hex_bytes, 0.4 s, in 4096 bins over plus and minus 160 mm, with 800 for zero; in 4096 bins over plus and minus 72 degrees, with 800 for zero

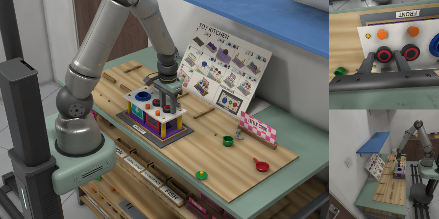R 10 972 1497, 1 100 0, -64 0 77, 49. Base. Camera 1094, 0 55 84, 100 0 0

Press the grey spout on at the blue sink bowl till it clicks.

7B276269A7F484E902CCF800800800
